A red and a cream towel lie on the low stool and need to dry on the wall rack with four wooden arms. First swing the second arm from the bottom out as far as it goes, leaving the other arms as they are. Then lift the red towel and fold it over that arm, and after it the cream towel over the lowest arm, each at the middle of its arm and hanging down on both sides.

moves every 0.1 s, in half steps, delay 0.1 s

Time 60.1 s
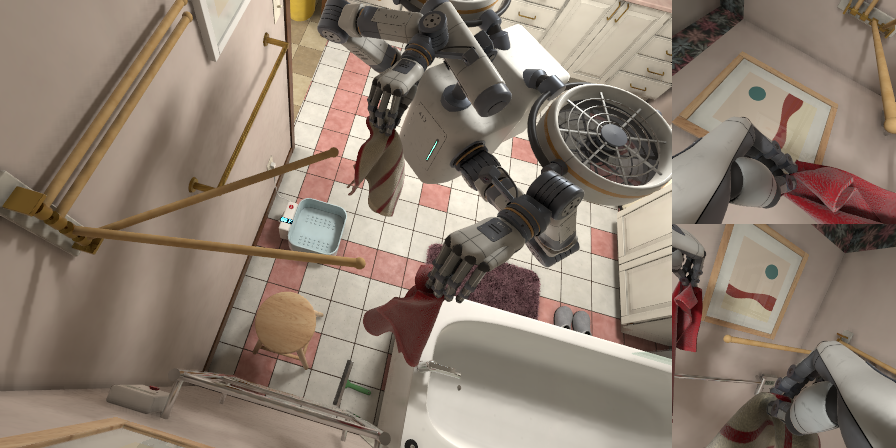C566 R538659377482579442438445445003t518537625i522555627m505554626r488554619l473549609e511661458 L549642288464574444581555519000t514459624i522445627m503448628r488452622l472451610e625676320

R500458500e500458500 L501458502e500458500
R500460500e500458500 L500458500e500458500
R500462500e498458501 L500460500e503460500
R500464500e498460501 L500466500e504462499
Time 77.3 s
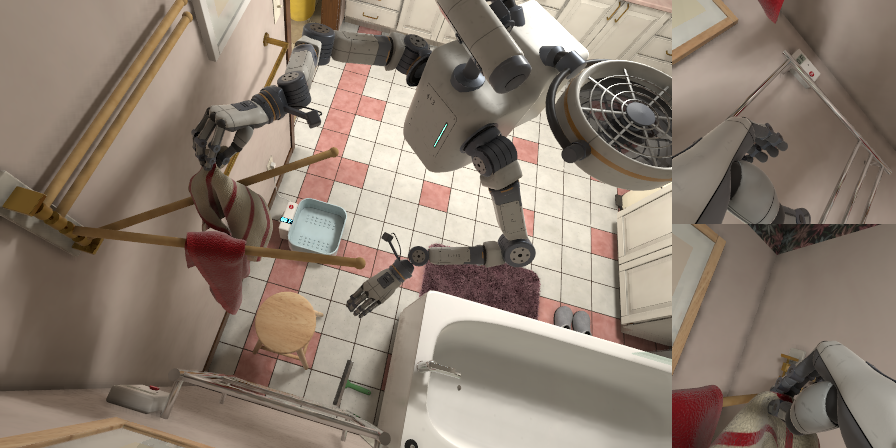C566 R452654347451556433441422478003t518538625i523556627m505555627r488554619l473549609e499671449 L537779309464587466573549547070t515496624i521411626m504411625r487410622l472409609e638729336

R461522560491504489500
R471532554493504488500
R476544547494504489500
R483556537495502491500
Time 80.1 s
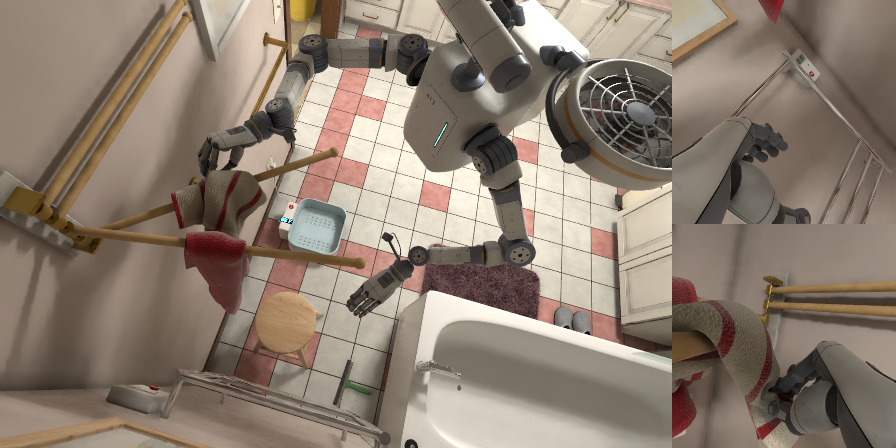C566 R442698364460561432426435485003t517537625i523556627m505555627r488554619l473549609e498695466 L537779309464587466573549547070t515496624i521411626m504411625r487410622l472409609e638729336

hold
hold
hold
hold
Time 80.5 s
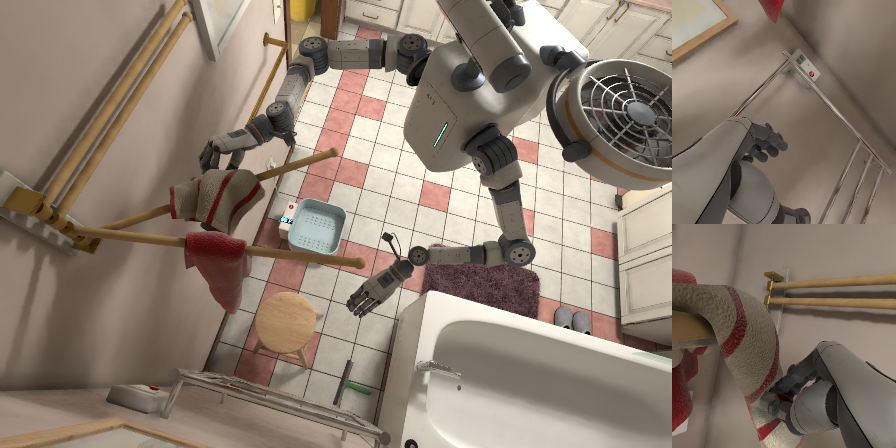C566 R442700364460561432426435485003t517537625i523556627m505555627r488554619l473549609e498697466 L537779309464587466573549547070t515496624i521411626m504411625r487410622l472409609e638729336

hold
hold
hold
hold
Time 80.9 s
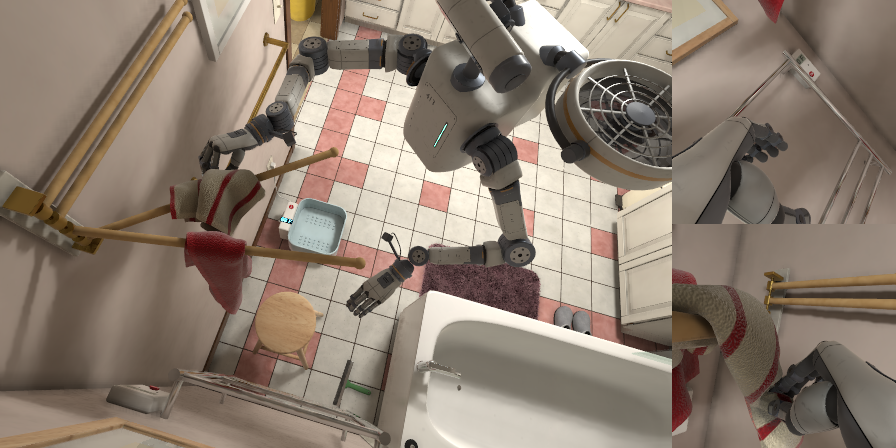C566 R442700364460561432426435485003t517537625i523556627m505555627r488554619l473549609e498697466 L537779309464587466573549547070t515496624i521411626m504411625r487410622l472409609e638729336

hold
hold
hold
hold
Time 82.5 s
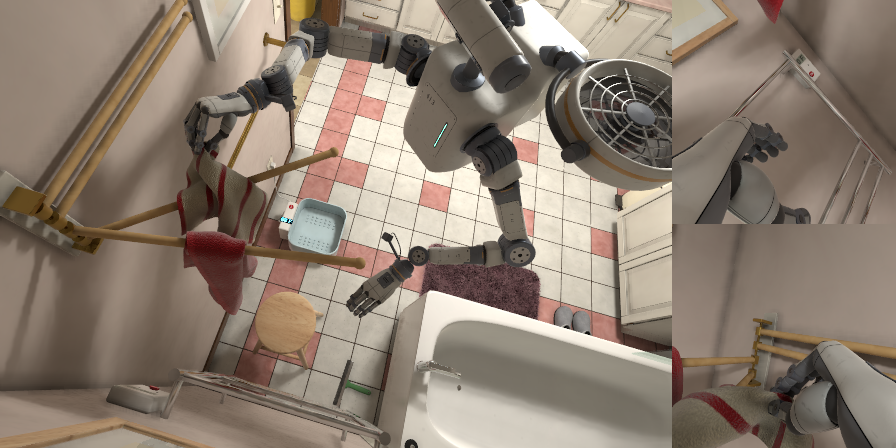C566 R441668365456557430430430487003t517538625i523556627m505555627r488554619l473549609e497682466 L537779309464587466573549547070t515496624i521411626m504411625r487410622l472409609e638729336

R516434472505498509500e505456471
R520438461505498509500
R525446454506498511500
R530462448506498511500 L500500500
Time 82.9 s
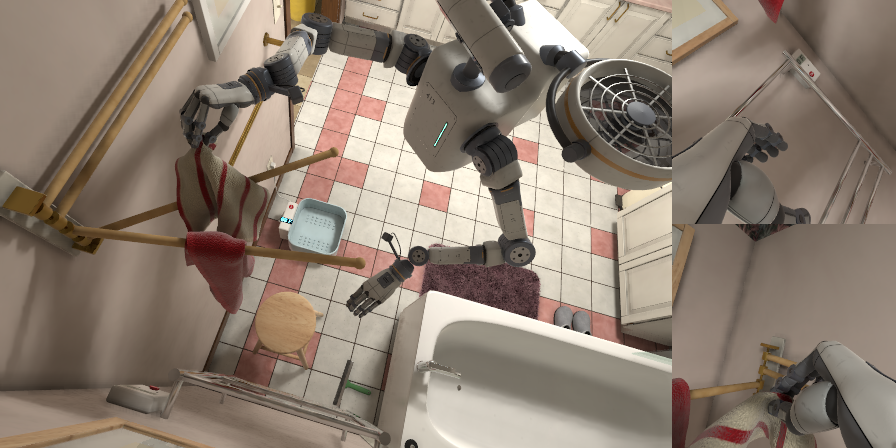C566 R445654358454556431435426483003t518538625i523556627m505555627r488554619l473549609e498673459 L537779309464587466573549547070t515496624i521411626m504411625r487410622l472409609e638728336

R530476448505498509500
R528496449506498508500
R528510449506496508500e508494462
R523516458503496507500
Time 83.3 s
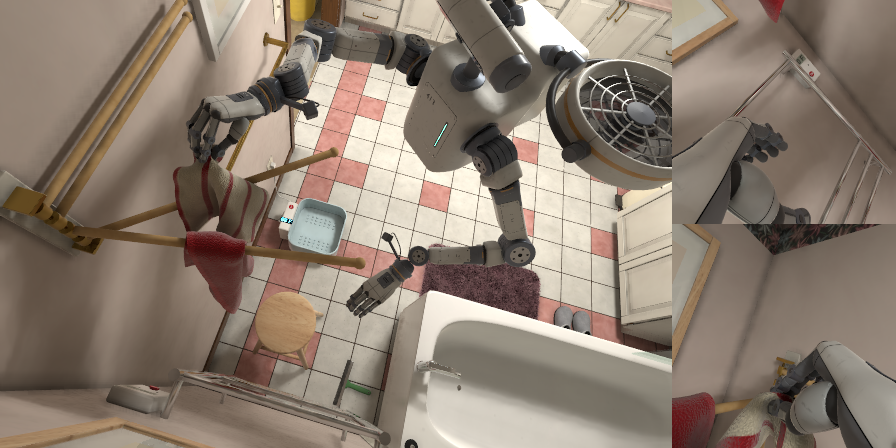C566 R451650348451556433440423479003t518538625i523556627m505555627r488554619l473549609e500669449 L537779309464587466573549547070t515496624i521411626m504411625r487410622l472409609e638729336

R517512471502498506500
R507508487
R502502496501500502500
hold
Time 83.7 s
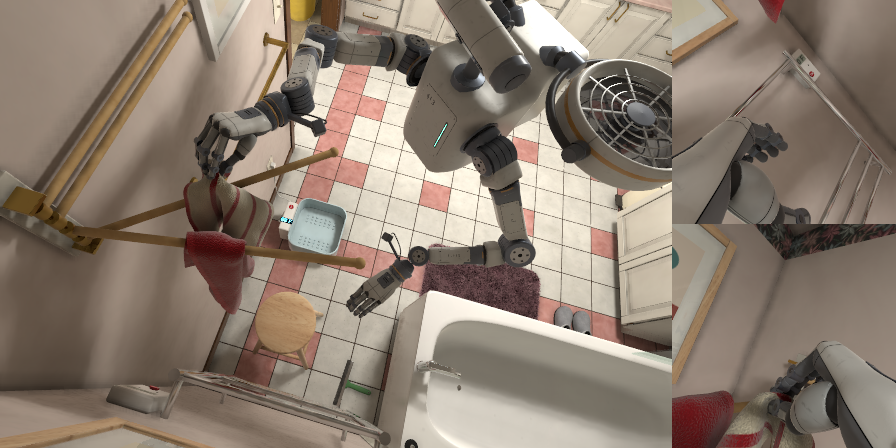C566 R454653342450556434443421476003t518538625i523556627m505555627r488554619l473549609e501669444 L537779309464587466573549547070t515496624i521411626m504411625r487410622l472409609e638729336

hold
hold
hold
hold
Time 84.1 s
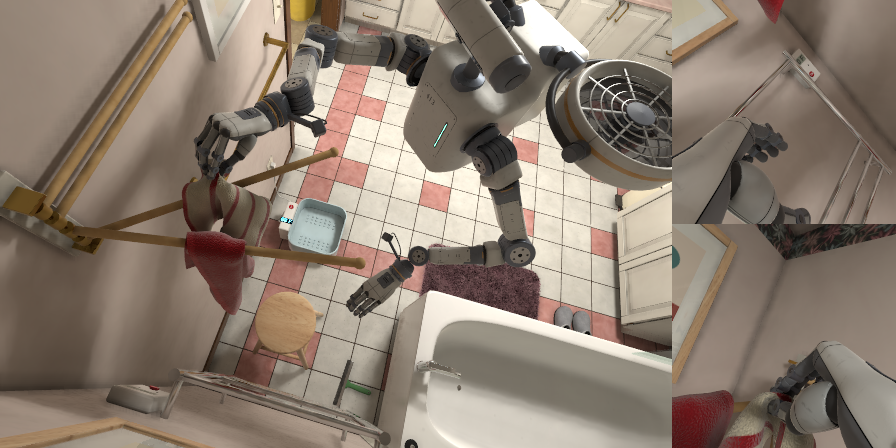C566 R454653342450556434444421475003t518538625i523556627m505555627r488554619l473549609e501669444 L537779309464587466573549547070t515496624i521411626m504411625r487410622l472409609e638729336

hold
hold
hold
hold
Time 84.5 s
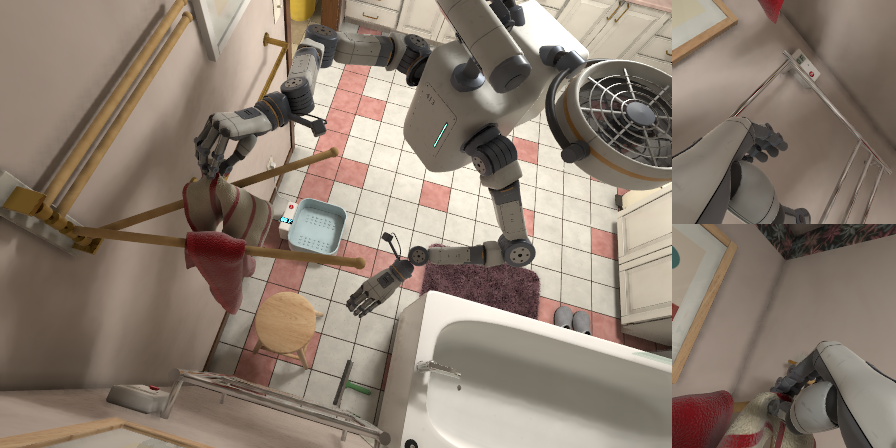C566 R454653342450556434444421476003t518538625i523556627m505555627r488554619l473549609e501669444 L537779309464587466573549547070t515496624i521411626m504411625r487410622l472409609e638729336

hold
hold
hold
hold
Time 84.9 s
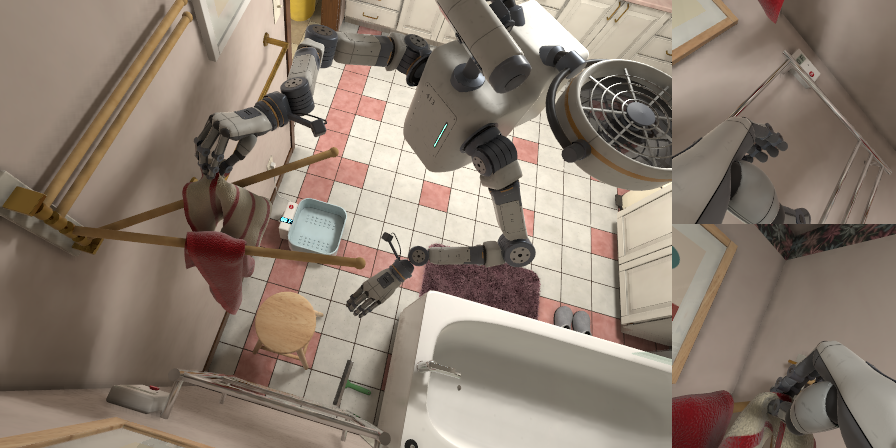C566 R454653342450556434444421476003t518538625i523556627m505555627r488554619l473549609e501669444 L537779309464587466573549547070t515496624i521411626m504411625r487410622l472409609e638729336

hold
hold
hold
hold
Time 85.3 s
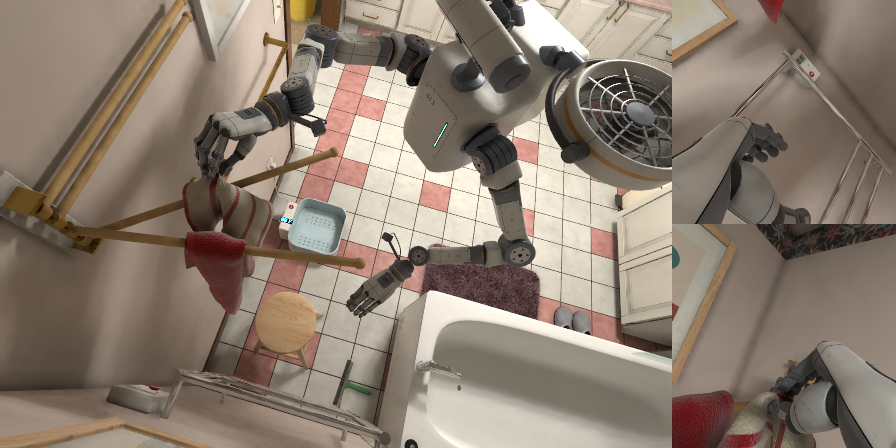C566 R454653342450556434444421476003t518538625i523556627m505555627r488554619l473549609e501669444 L537779309464587466573549547070t515496624i521411626m504411625r487410622l472409609e638729336

hold
hold
hold
hold
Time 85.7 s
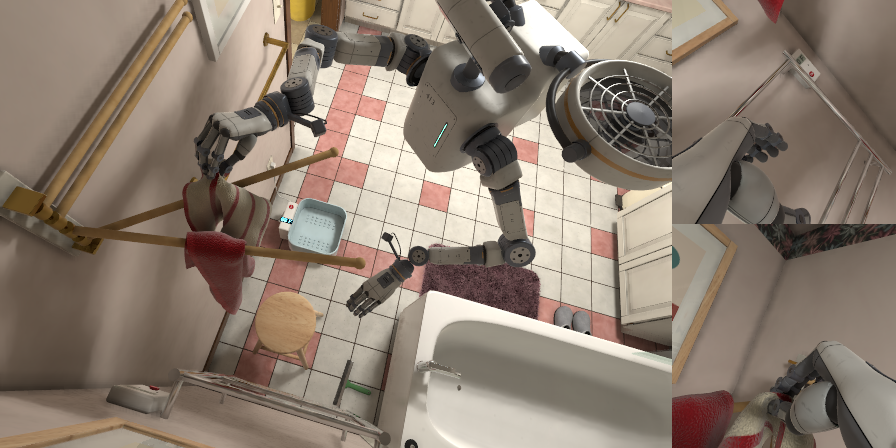C566 R454653342450556434444421476003t518538625i523556627m505555627r488554619l473549609e501669444 L537779309464587466573549547070t515496624i521411626m504411625r487410622l472409609e638729336

R493502513497500497500
R481506528495502494500
R470510545494504492500
R464514557491504489500
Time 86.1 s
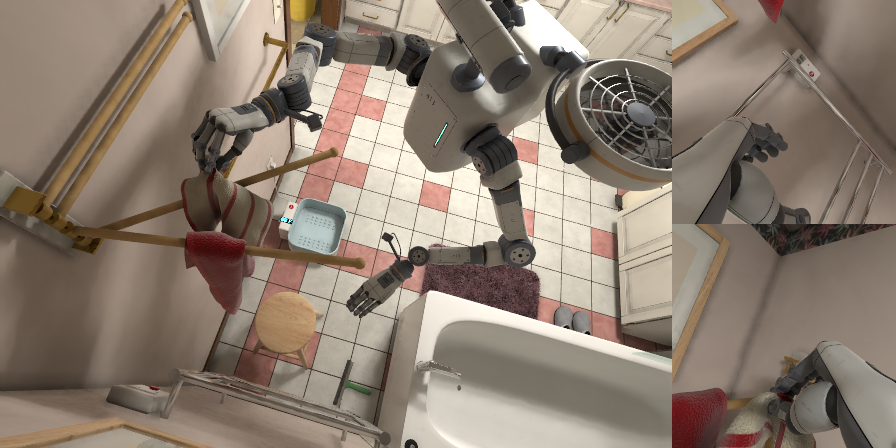C566 R452654345451556433441422478003t518538625i523556627m505555627r488554619l473549609e500670446 L537779309464587466573549547070t515496624i521411626m504411625r487410622l472409609e638729336

R463518563491504489500e491512556
R468524562491504489500e493514555
R474534554494502489500
R480546545494502489500
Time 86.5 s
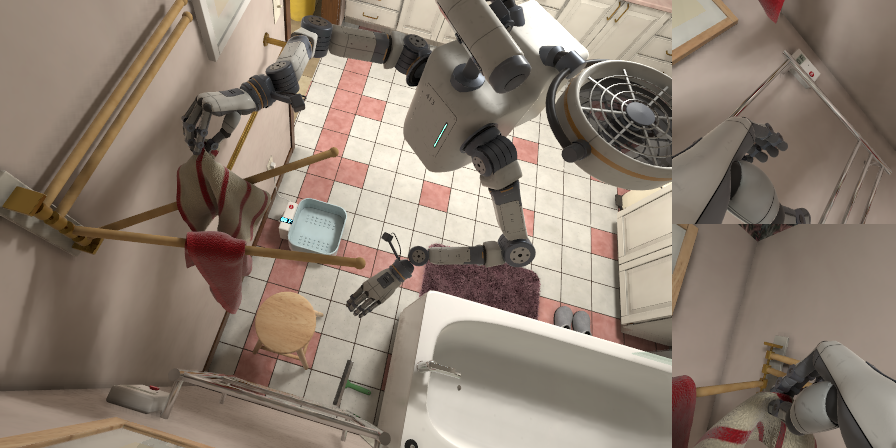C566 R444659358454556431434426484003t518538625i523556627m505555627r488554619l473549609e498673457 L537779309464587466573549547070t515496624i521411626m504411625r487410622l472409609e638729336

R482556535495502491500
R486566527497502490500
R489566519497502490500
R491566515498500491500
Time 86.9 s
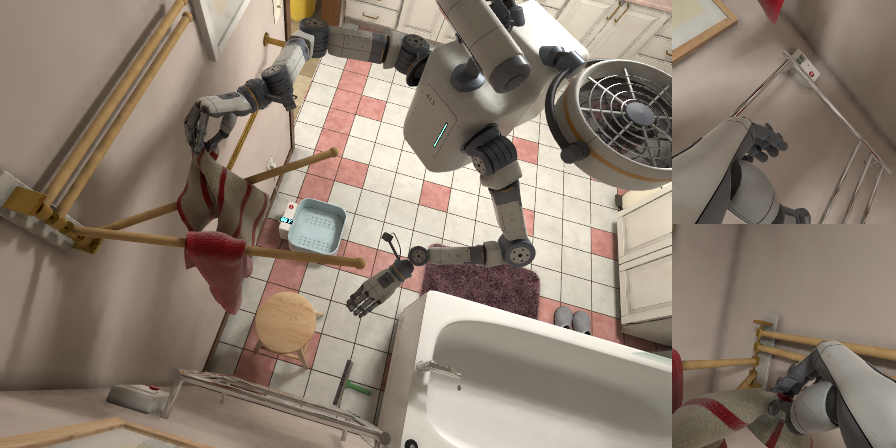C566 R441671365457557430429431487003t517538625i523556627m505555627r488554619l473549609e497681465 L537779309464587466573549547070t515496624i521411626m504411625r487410622l472409609e638729336

R496562508501500494500
R500560500502500496500e502524509
R502554490506500498500e500514497
R506550485507498499500
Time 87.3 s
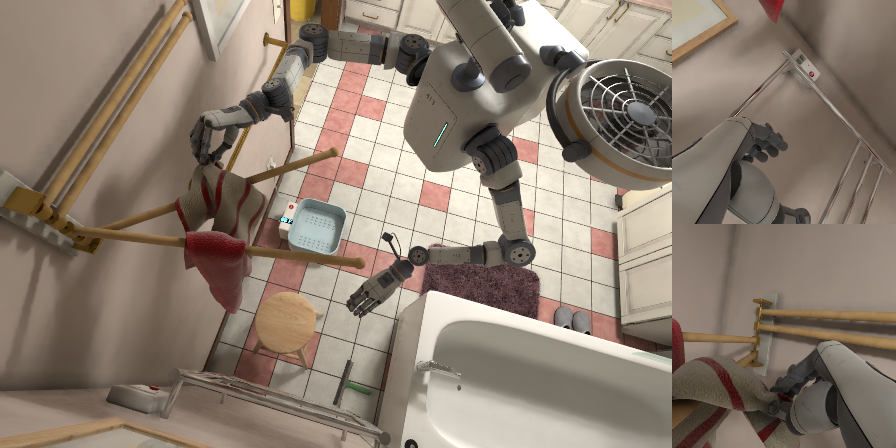C566 R441684366460559430426434487003t517537625i523556627m505555627r488554619l473549609e497688468 L537778309464587466573549547070t515496624i521411626m504411625r487410622l472409609e638729336

R506540485506498501500
R502528490504500499500
R502516496
hold
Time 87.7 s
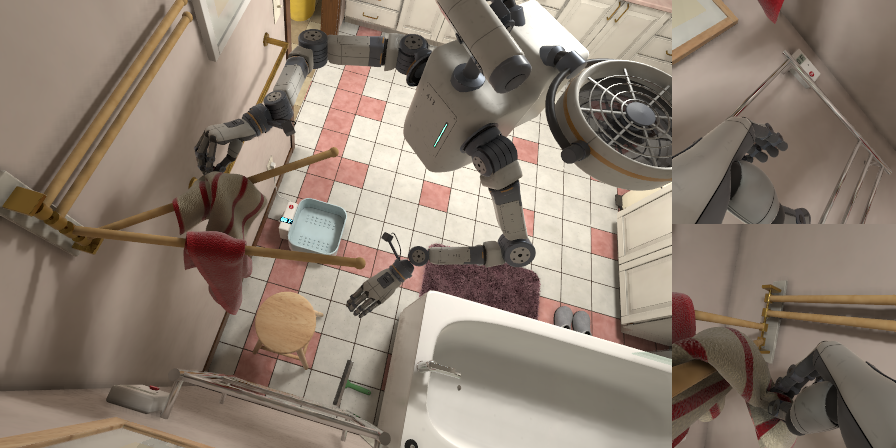C566 R442692364460561432426435484003t517537625i523556627m505555627r488554619l473549609e497691466 L537779309464587466573549547070t515496624i521411626m504411625r487410622l472409609e638729336

hold
hold
hold
hold
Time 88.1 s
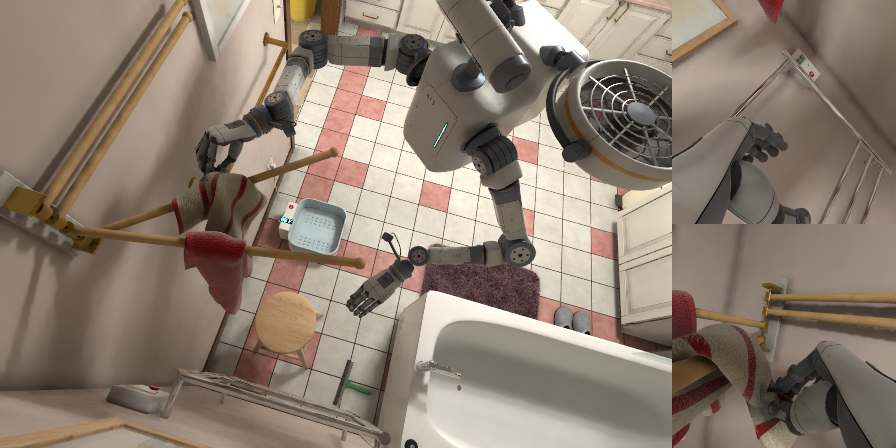C566 R442692364461561432426435484003t517537625i523555627m505555627r488554619l473549609e497691466 L537779309464587466573549547070t515496624i521411626m504411625r487410622l472409609e638729336

hold
hold
hold
hold
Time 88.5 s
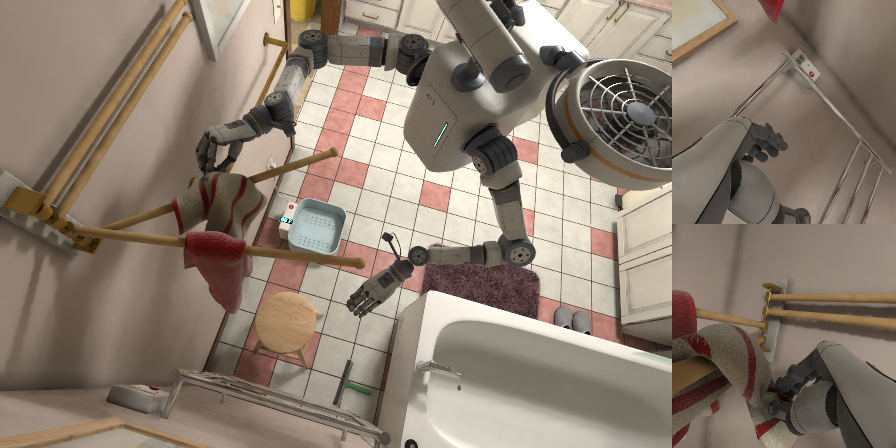C566 R442692364461561432426435484003t517537625i523555627m505555627r488554619l473549609e497691466 L537779309464587466573549547070t515496624i521411626m504411625r487410622l472409609e638729336

hold
hold
hold
hold
